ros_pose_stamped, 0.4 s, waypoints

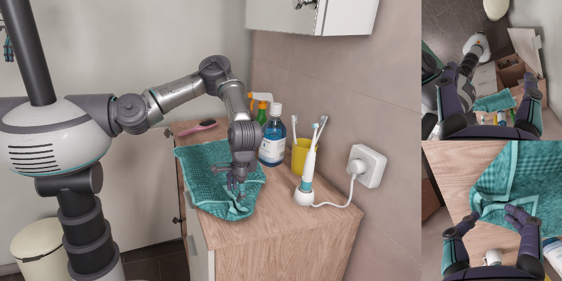R -96 -431 891, 15 5 -99, 97 18 16, 32, tips 0 -22 96, 8 22 97, -8 22 97. L 262 170 1188, 0 0 -100, 94 -34 0, 83, tips 0 50 96, 8 -49 97, -8 -49 97. Camera -618 -322 1290, 90 -8 -43, -10 -100 -1
right_pose: {position: {x: -0.0964, y: -0.4315, z: 0.8907}, orientation: {x: 0.637, y: 0.767, z: 0.070, w: 0.042}}
right_gripper: {position: 0.0324}
right_thumb: {thumb_x: 0.0000, thumb_y: -0.0220, thumb_z: 0.0957}
right_index: {index_x: 0.0076, index_y: 0.0215, index_z: 0.0967}
right_middle: {middle_x: -0.0076, middle_y: 0.0218, middle_z: 0.0967}
left_pose: {position: {x: 0.2617, y: 0.1701, z: 1.1883}, orientation: {x: 0.820, y: 0.572, z: 0.000, w: 0.002}}
left_gripper: {position: 0.0832}
left_thumb: {thumb_x: 0.0000, thumb_y: 0.0500, thumb_z: 0.0960}
left_index: {index_x: 0.0076, index_y: -0.0493, index_z: 0.0967}
left_middle: {middle_x: -0.0076, middle_y: -0.0493, middle_z: 0.0967}

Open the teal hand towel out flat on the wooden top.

right_pose: {position: {x: -0.0327, y: -0.4069, z: 0.8983}, orientation: {x: 0.743, y: 0.665, z: 0.039, w: -0.056}}
right_gripper: {position: 0.0334}
right_thumb: {thumb_x: 0.0000, thumb_y: -0.0224, thumb_z: 0.0957}
right_index: {index_x: 0.0076, index_y: 0.0221, index_z: 0.0967}
right_middle: {middle_x: -0.0076, middle_y: 0.0221, middle_z: 0.0967}
left_pose: {position: {x: 0.2619, y: 0.1702, z: 1.1883}, orientation: {x: 0.820, y: 0.572, z: 0.000, w: 0.002}}
